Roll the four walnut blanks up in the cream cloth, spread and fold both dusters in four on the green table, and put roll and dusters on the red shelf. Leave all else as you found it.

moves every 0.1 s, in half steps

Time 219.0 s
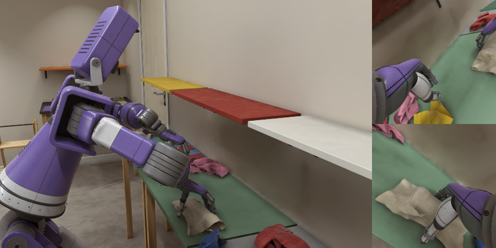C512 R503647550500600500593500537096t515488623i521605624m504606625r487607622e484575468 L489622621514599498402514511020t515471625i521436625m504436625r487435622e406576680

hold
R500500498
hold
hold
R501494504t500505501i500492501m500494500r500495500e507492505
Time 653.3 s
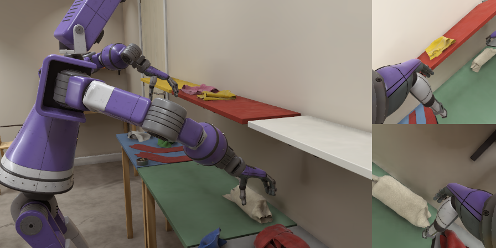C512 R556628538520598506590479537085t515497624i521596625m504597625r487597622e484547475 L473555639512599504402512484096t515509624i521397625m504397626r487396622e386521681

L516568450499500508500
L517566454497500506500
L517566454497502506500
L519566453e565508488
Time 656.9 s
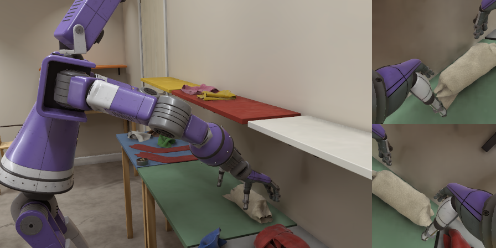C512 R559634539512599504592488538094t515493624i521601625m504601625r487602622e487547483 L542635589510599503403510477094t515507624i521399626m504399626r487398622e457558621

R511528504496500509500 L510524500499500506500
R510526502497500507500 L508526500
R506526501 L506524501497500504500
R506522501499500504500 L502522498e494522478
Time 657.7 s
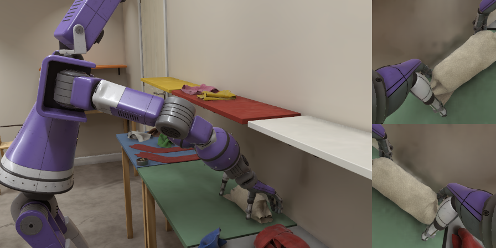C512 R561644539504600501592496538094t515493624i521601625m504601625r487602622e490551495 L544645589505600502403505476094t515507625i521399625m504399626r487398622e456566611

R502518500e498518512 L502516498500500502500e496514477
R502514502500500502500e499514508 L500514500e497510483
Le498504491
L500502500
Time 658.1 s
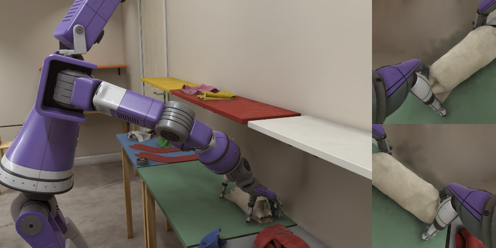C512 R562647539502600501592497538094t515493624i521601625m504601625r487602622e490553496 L544647589504600502403504476094t515507625i521399625m504399626r487398622e455568607

hold
hold
Rt500503500i500497500m500496500r500497500 Lt500498500i500503500m500502500r500502500
R500500500t500509500i500491500m500491500r500492500 Lt500493500i500508500m500508500r500508500
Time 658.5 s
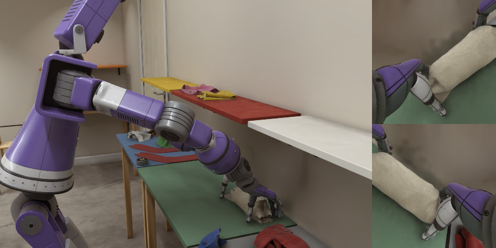C512 R561647539502600501592497538089t515495624i521599625m504599625r487600622e490553496 L544647589504600502403504476090t515506625i521401626m504400626r487399622e455568606

Rt500512500i500488500m500487500r500488500 Lt500489500i500512500m500511500r500511500
Rt500511500i500488500m500487500r500488500 Lt500490500i500511500m500511500r500511500
Rt500511500i500488500m500488500r500488500 Lt500490500i500511500m500511500r500511500
Rt500512500i500488500m500488500r500488500 Lt500490500i500511500m500512500r500512500
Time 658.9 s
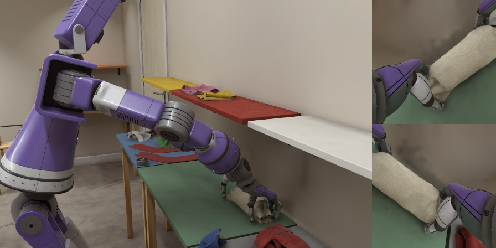C512 R561647539503600501592497538059t515509625i521583625m504583625r487584622e490553496 L544647589504600502403504476063t515493625i521416626m504415626r487414622e455568606

Rt500511500i500488500m500488500r500488500 Lt500491500i500511500m500512500r500512500
Rt500510500i500495500m500495500r500495500 Lt500491500i500510500m500511500r500511500
Rt500502500i500495500m500495500r500495500 Lt500491500i500506500m500506500r500505500
Rt500503500r500496500 Lt500499499m500502499r500507500
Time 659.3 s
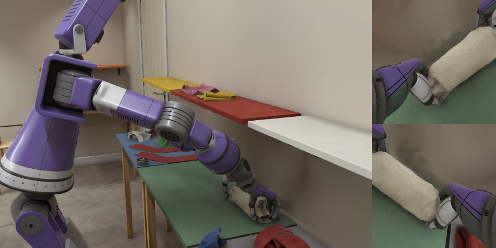C512 R561647539503600501592497538041t515519625i521575625m504575625r487576622e490553496 L544647589504600502403504476042t515483625i521427626m504426626r487426622e455568606

Rm500499500r500494500 Lt500492499i500507499m500504499r500508500
Rt501510498i500495499m500498499r500494500 Lt501485497i500511498m500507499r500508500
Rt501516497i499491498m500496499r500495500 Lt501484497i500511498m500507499
Rm500495499r500496500 Li500507499m500506499r500505500
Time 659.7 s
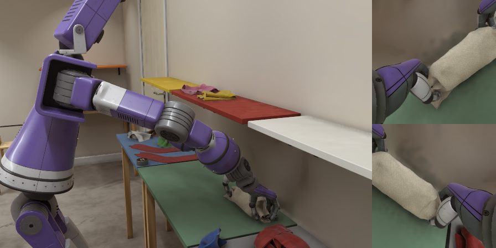C512 R561647539503600501592497538023t516530623i521567624m504570624r487568622e490553496 L544647589504600502403504476018t516468622i521438624m504433624r487434622e455568606

Rt500505499m500497500r500497500 L502500500t500499500m500504500r500505500
Rt500498501i500499501m500498501r500496500 Lt499503501r500505500
Rt500496501r500496500 Lt499505502i500499501r500504500
Rt500496501i501501501 L500502500i500499501m500501500r500503500
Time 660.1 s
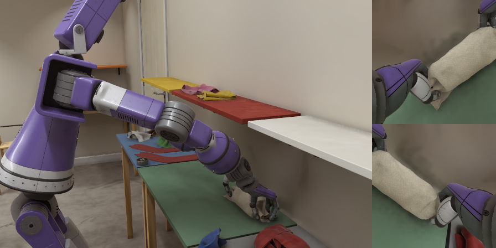C512 R561647539503600501592497538020t516531623i520565625m504568625r487564622e490553496 L545647589504600502403504476018t515471623i521439624m504436624r487440622e455568606

Ri501500500m500498500r500497500 Lt500503501
Rt500498501 L502500500m500502501r500502500
R502500500t500498501m500499500 Lr500502500
Lt500501500
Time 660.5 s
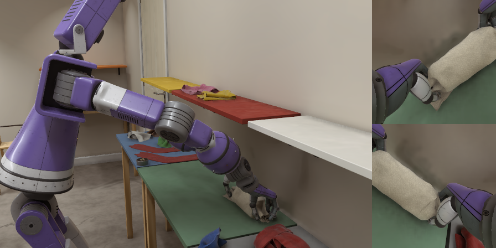C512 R562647539502600501592497538022t515528624i521565625m504566625r487561622e490553497 L545647589504600502403504476019t515472624i521439625m504438625r487443622e455568605

Rr500499500 L502500500
Lr500501500
hold
hold
Rt500499500 L502500502
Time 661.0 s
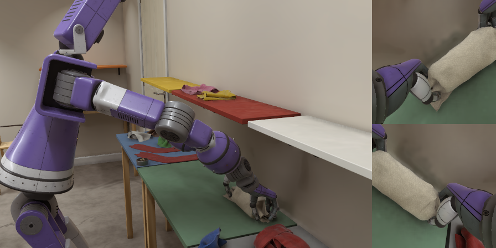C512 R562647539503600501592497538023t515527624i521565625m504566625r487560622e490553497 L545647589504600502403504476020t515473624i521439625m504438625r487444622e455568604

R502502500 Lt500501501
hold
hold
Lt500499500i500501501m500501500r500501500
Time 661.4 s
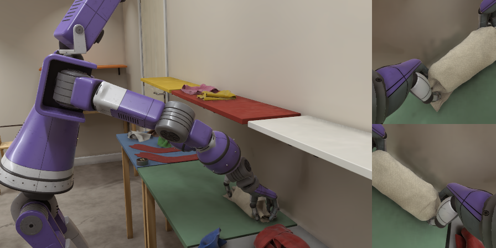C512 R562647539503600501592497538024t515526624i521565625m504566625r487560622e490554497 L545647589504600502403504476020t515474625i521439625m504438625r487444622e455568604

hold
Li500502500
Lt500498500m500502500r500502500
Rt500502500m500499500 Lt500496499i500503499
Rt500507499i499497500m500498500 Lt500491498i500505499m500503499
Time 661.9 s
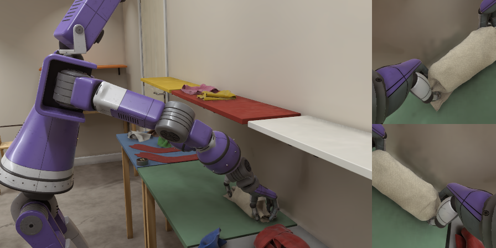C512 R562647539503600501592497538023t515527624i521565625m504566625r487560622e490554497 L545647589504600502403504476016t515472624i521441625m504441625r487446622e455568604

Rt501513497i499494499m500496499 Lt501486496i500508498m500504498
Rt501516496i499491498m500495499r500499500 Lt501484495i500509497m500505498
Ri500492498m500495499r500498500 Lr500501500
Rt501508498m500496499 Lt501492498m500503499
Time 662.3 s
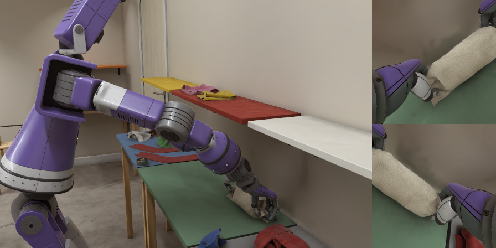C512 R562647539503600501592497538003t516541621i520557623m504561624r487560622e490554497 L545647589504600502403504476000t516461621i521447624m504445624r487447622e455568604

Ri500495499m500496499r500497500 Lt501492498i499506498r500502500
Rt500506498i500494499r500497500 Lt501492498i499507498m500503500
Rm500497500 Lt501491498i499508498r500502500
Rt500507498i500494498m500497500r500498500 Lt501491497i499509497m500503499r500502500
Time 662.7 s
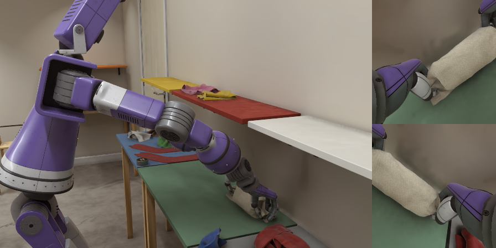C512 R562647540503600501592497538001t516541621i521557624m504559624r487556622e490554497 L545647589504600502403504476000t516461622i521446625m504446624r487449622e455568604

Rt500508497i500493497m500496499r500498500 Lt501489497i499509497m500504499r500502500
Ri499493498r500498500 Lt501489496i500510497r500502500
hold
Lt501488495i500511496m501505498r500502500
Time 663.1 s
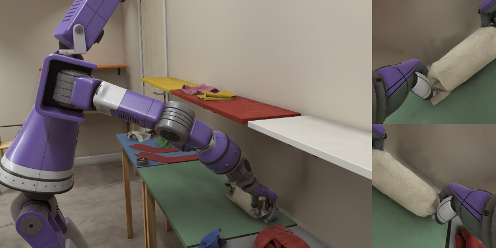C512 R562647540503600501592497538001t516541622i520556625m504557624r487554622e490554497 L545647589504600502403504476000t516461623i522447625m504447625r487451622e455568604

Rt501509497i500492497m500497499r500499500 Lt501487496
R498500500
R498498500m500496499 L500498500
R500492500t500510497r500499500 L500492500500502500500t501487495i498511496m500505498
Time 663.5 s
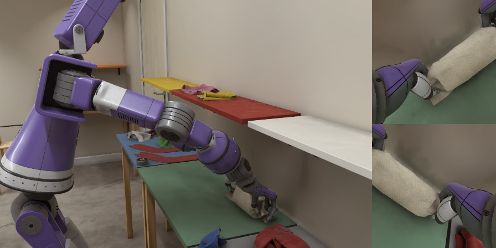C512 R562647539502600501592497538001t516541622i521556625m504557624r487553622e490553497 L545647589504600502403504476000t516461623i522447625m505448625r487452622e455568604

R500486500500498500500 L500486500
R500482500i499491497 L498484500500502500500
R498482500500498498500r500499500 L498482500500502500500t501486495
R498480500500498498500t501510496m501496498 L498482502500502500500
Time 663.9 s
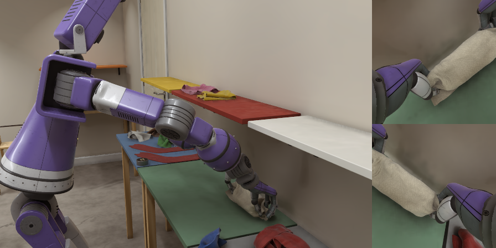C512 R562645539503600501592497539000t516541622i521557625m504557625r487553622e490551495 L545645589504600502403504478000t516461623i522447626m504448625r487452622e455566609

R496480499500498498500t501511496 L496480499500502500500i498512496
R496480499500498500500 L496482499500504500500m500505498
R494484499500496500500 L496482499
R496482497 L496482499500502500500e496502522
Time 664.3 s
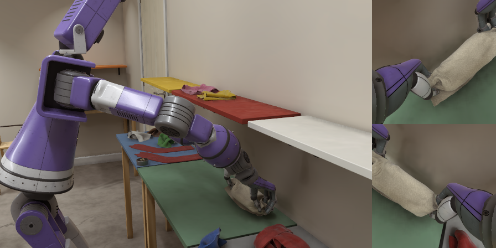C512 R561640540504600501591496540000t516541623i520557625m504557625r487552622e490549491 L544641589504600502402504480000t515462624i520447626m504449625r487452622e455565615

R496482497500498498500 L494482499500504500500t502484494i500512495m501505498
R496482499 L494484499
R494480499 L496480499500504498500i499512495
R494482499500498500500 L496482497
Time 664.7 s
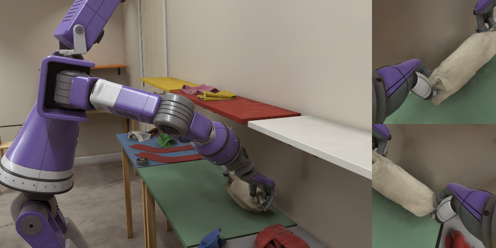C512 R560637539505600501591495542000t516541623i520557625m505557625r487552622e489546488 L543637589504600502402505482000t516462624i522448626m505449625r487452622e455565619

R496486499 L496486497
R498492500500498500500 L498490500500502500500
R498496500m500495499
hold
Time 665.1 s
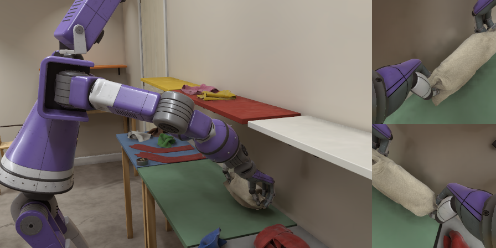C512 R559634539505600502590495543000t516541623i520557625m504557625r487552622e489545487 L543634589505600502402505483000t516462624i521448626m505449625r487452622e455564621

Ri500490497
Rr500499500
Rt500512496
Ri499489496
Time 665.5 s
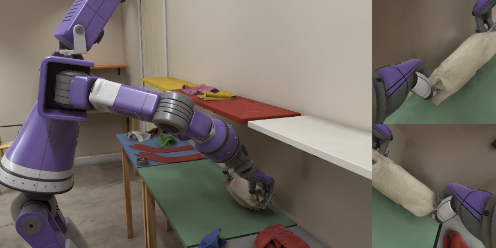C512 R559634539505600502590495543000t517541623i521556626m504556625r487551622e489545486 L543634589505600502402505483000t516462624i521448626m505449625r487452622e455564621

Rt501515494i499488495m500494497r500499500 L498500500t502482493i499513494
R492498499t501517493i499487495 L493498497t502481492i499514494m500506497
R483498495m500493497r500499500 L485498495t502480492
R473496491 L475496491
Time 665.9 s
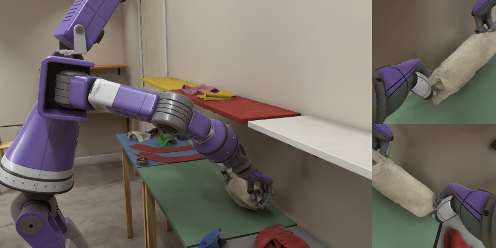C512 R557634538505600501590495543000t516541623i520556626m504555625r487550622e489545485 L541634588505600502402505483000t516461623i523448626m504450625r487452622e454564622

R468496488i500486495 L467496490
R465494489 L464494487
R465494489 L463494489
R463494489t501518493r500499500 L466494487
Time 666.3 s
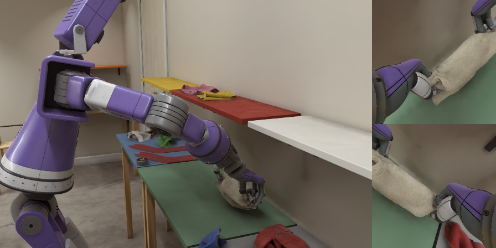C512 R550633536505600501590495543000t517541623i522556626m504555625r487550622e485545477 L533633585505600502402506483000t516461623i523448626m504450625r487452622e452565628

R463494489e485494471 L466496487e492498519
R463494489e485492473 L464494487
R464494487i498486494m501493497e483494470 L464492487
R463494489t500518492e483498470 L464494487
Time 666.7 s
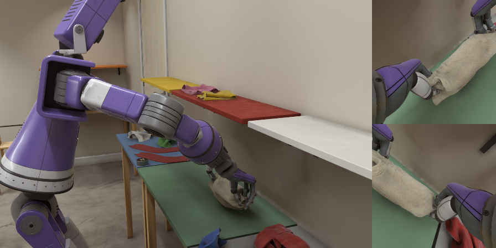C512 R542631533505600502590495543000t517541623i522556626m504555626r487549622e482544471 L526632582505600502402506483000t516461623i523448626m504450625r487452622e450565632

R464496487e483498472 L463496489
R465492489 L466492487
R463492489 L466492487
R463494489 L466494487
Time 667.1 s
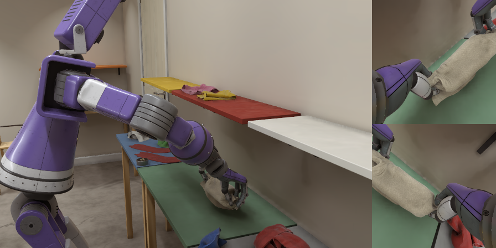C512 R535630531505600501590495543000t517541623i522556626m504555626r487549622e478544465 L519630580505600502402506483000t516461623i523448626m504450625r487452622e448566635

R466492487 L465492489
R466492487 L465492489
R465494489 L466492487
R471494492 L472494489
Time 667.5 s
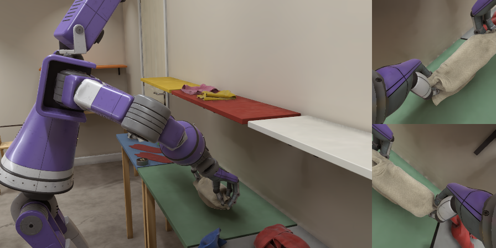C512 R527629529505600502590495543000t517541623i522556626m504555626r487549622e474543460 L511629577505600502402506483000t516461623i523448626m504450625r487452622e446567637

R479496494 L479496492e499496504
R491498496 L490498498
hold
R500500500
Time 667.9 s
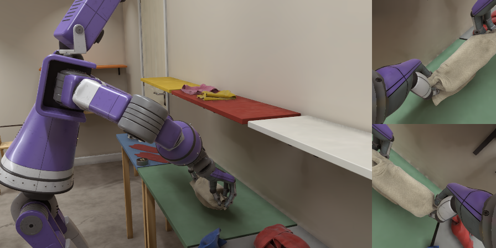C512 R525628528505600501590495543000t517541623i522556626m504555626r487549622e472543458 L509628577505600502402505483000t516461623i523448626m504450625r487452622e446567637

L500500500
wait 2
R496490499 L494490499
R491478496 L491480496
R483464495 L485466495
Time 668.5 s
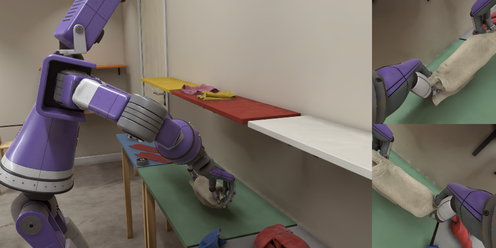C512 R525626528505600502590495543000t517541623i522556626m504555626r487549622e471542457 L508626576505600502402505483000t516461623i523448626m504450625r487452622e446566638

R479458492 L481458494
R479452492 L479450492
R481452494 L481452492
R483450495 L483450493e509476506
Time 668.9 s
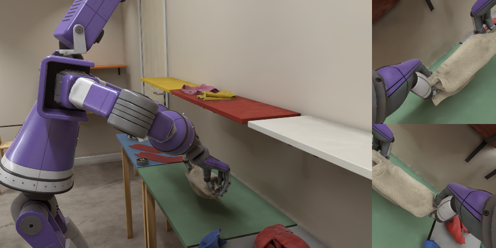C512 R521618526505600502590495543000t517541623i522556626m504555626r487549622e467538452 L504618575505600502402505483000t516461623i523448626m504450625r487452622e447564639

R485452495 L487450495e511474506
R489450496 L489450496e509474504
R490450498 L490450498e509478504
R494446499500500502500e488478490 L492446499500500502500e509474504
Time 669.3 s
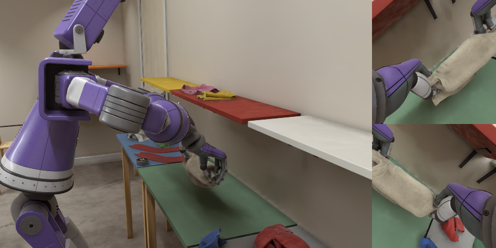C512 R518606525505600502590495543000t517541623i522556626m504555626r487549622e463535449 L502606574505600502402506483000t516461623i523448626m504450625r487452622e449558641

R494450497 L494450499
R496444499 L496444497
R494448497 L494448497
R494446499 L496446497
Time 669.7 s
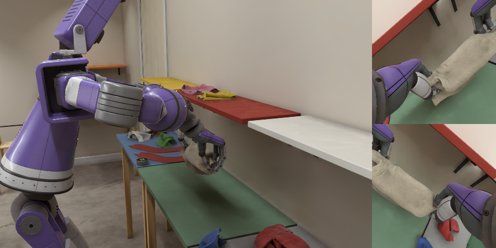C512 R517596525504600501590496543000t517541623i522556626m504555626r487549622e460532447 L500596573504600502401505483000t516461623i523448626m504450625r487452622e451553641

R496448499 L496448497
R498448500 L496448499e510468500
R498448498 L498446500
R498446500 L498446500
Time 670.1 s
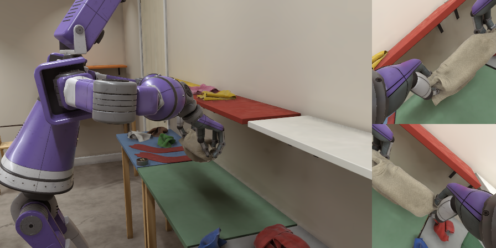C512 R516584525504600501590496543000t517541623i522556626m504555626r487549622e459530445 L500584573504600502402505483000t516461623i523448626m504450625r487452622e453547641

R500446500500500498500 L498448498500500498500
R500448500 L500450500
R500448500500500498500 L500448500
R500448500500500498500 L500446500500500498500e507464497
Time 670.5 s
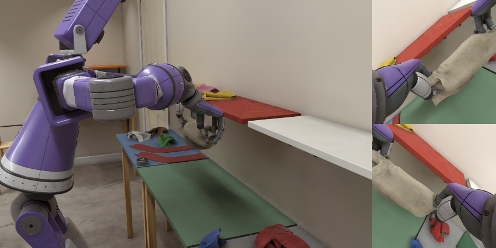C512 R516574525505600502590495543000t517541623i522556626m504555626r487549622e458528445 L500574573505600502402506483000t516461623i523448626m504450625r487452622e454542640

R500446500500500498500 L500446500e506450499
R500448500500500498500 L500446500502500498500e504440501
R500448500500500498500 L498448500502500498500e500438502
R500448500501500496500 L500448500500500498500e498438502
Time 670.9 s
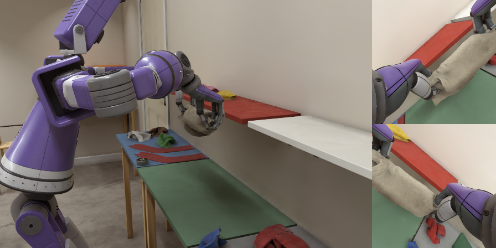C512 R516563525507600502590493543000t517541623i522556626m504555626r487549622e458525445 L499563573507600503402507483000t516461623i523448626m504450625r487452622e455530640

R502446500 L502448500501500496500e498448502
R502448500501500496500 L502450500501500496500e498460498
R504444503503500494500 L504446501501500494500e494454499
R506448501503500494500 L506446501501500494500e490446500
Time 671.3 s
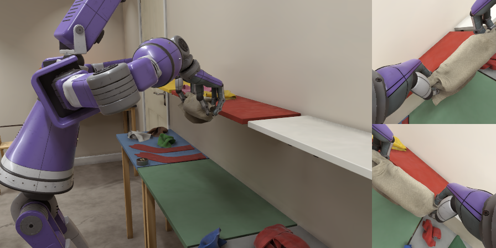C512 R516550525510599503590490543000t517541623i522556626m504555626r487549622e459523446 L500551573510599504402510483000t516461623i523448626m504450625r487452622e454520640

R508448501501500494500 L506448503501500492500e490450498
R507450503501500492500 L507450503503500493500e494466497
R509452504504500491500 L511452504503500493500e497476495
R513452505504500489500 L513450505504500491500
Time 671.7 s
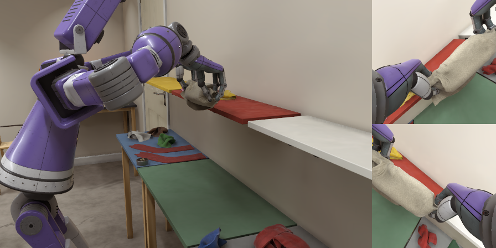C512 R518541526514599505589485543000t517541623i522556626m504555626r487549622e460520447 L502541574515599505403515484000t516461623i523448626m504450625r487452622e453512639

R517458505504500491500 L517456505502500490500
R523466508502500490500 L521466506502500490500
R529472510502500490500e508488510 L529472510504500489500
R535480511504500489500e506488509 L533480510504500489500
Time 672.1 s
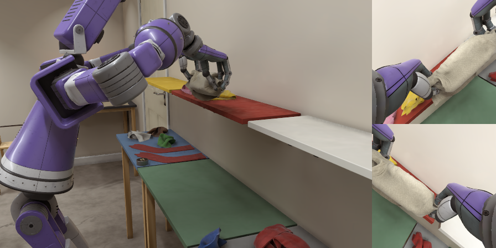C512 R523532527522597507588477542000t517541623i522556626m504555626r487549622e462518449 L507532575522597508404523484000t516461623i523448626m504450625r487452622e452508639

R539486511504500489500 L538486513504500489500
R542494514504500489500 L544494514504500491500
R546496517504500489500 L548496517502500488500
R548500515504500489500 L546502517502500488500
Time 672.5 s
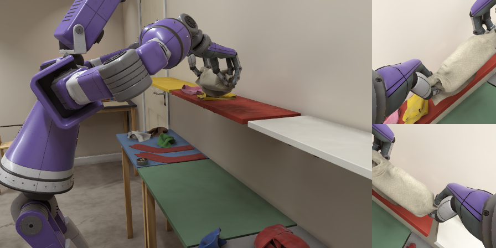C512 R532530530530595510586469541000t517541623i522556626m504555626r487549622e465517452 L516530578530595511406531485000t516461623i523448626m504450625r487452622e452509639

R548502515504500489500 L548502517504500489500
R548500515504500489500 L548500515504500489500
R548502515504500491500 L548500515502500488500
R548502517502500490500 L548502515502502490500
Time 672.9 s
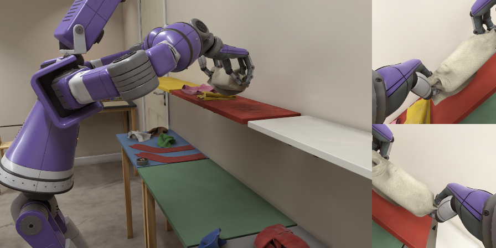C512 R543530534537592512583462540000t517542623i522556626m504555626r487549622e469517455 L527530582537592513409539486000t516461623i523448626m504450625r487452622e453512639

R548504515502500488500 L548504517504500491500
R548504515504500489500e515500515 L548506517504500489500
R548506515504500489500e515496517 L548504515504500489500
R548504517504500489500e520500522 L548504515502500490500
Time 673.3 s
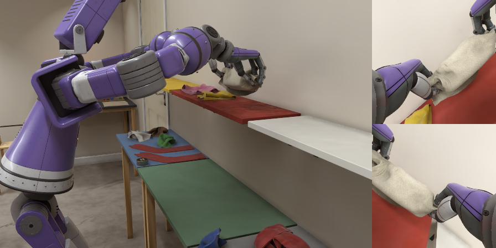C512 R553531537543589514580455540000t517542623i522556626m504555626r487549622e473517459 L537531585543589515412545487000t516461623i523448626m504450625r487452622e454514638

R548506517504500491500e520502522 L548506517502500490500
R548508515504500491500 L548510517504500491500
R546502515504500489500 L546502515504500489500
R537506511501500492500 L537504511502502490500
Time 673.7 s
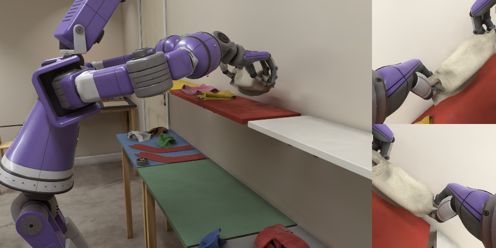C512 R564532541550585517576448538000t517542623i522556626m504555626r487549622e477518464 L547532589549585518415551488000t516461623i523448626m504450625r487452622e455517636

R527504509501500494500 L527504509501502494500
R515500505 L515500507501500496500
hold
hold
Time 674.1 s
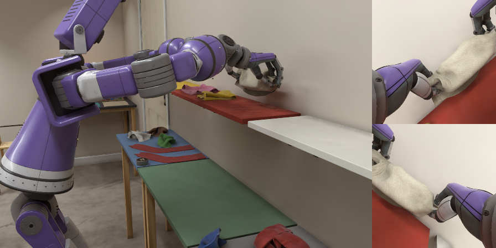C512 R568532542552584517575446538000t517542623i522556626m504555626r487549622e479518466 L551532590552584518417554489000t516461623i523448626m504450625r487452622e456518635

hold
hold
hold
R502502500500500498500 L502502500500500498500
R504504503503500494500 L506506503501500496500
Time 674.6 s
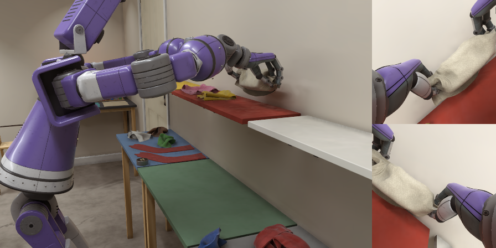C512 R568532542552584517575446538000t517542623i522556626m504555626r487549622e479519466 L551532590552584518417554489000t516461623i523448626m504450625r487452622e456518635

R509508506503500493500 L509510506503500493500
R511512508504500491500 L511512508504500491500
R511514508502500490500 L509514508502500490500
R507514505502500490500 L507514505502500490500
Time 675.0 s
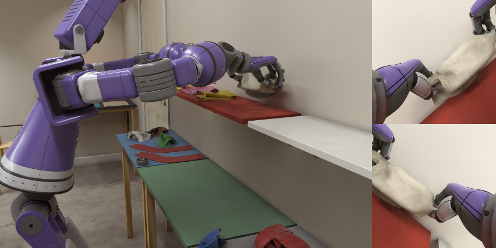C512 R570534544557580519572441537000t517542623i522556626m504555626r487549622e480521466 L553534592556580520420559490000t516461623i523448626m504450625r487452622e456521636

R503516505503500493500 L503514505503500493500
R500518502503500494500 L500516502503500494500
R496516501 L498518502
R494518501 L494518501
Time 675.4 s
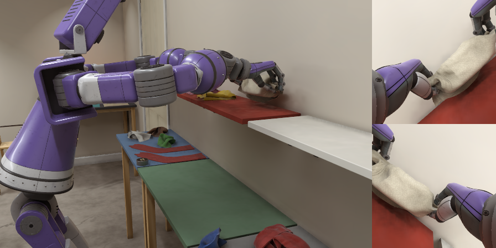C512 R570538544560577520569437536000t517542623i522556626m504555626r487549622e480524466 L554538592560577521423563491000t516461623i523448626m504450625r487452622e456524637

R492516499500500498500 L490516500e497502507
R489516496 L488516498500500498500
R485514495 L486514497
R485512495 L484512497
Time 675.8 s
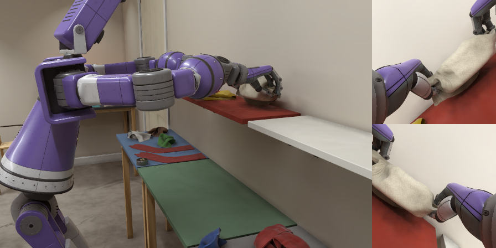C512 R568541544561576520568436535000t517542623i522556626m504555626r487549622e478526464 L552541592561576521424564491000t516461623i523448626m504450625r487452622e455525639

R484510497 L485510495
R485510495 L485512495
R485510495 L483510495
R485510495 L483510495
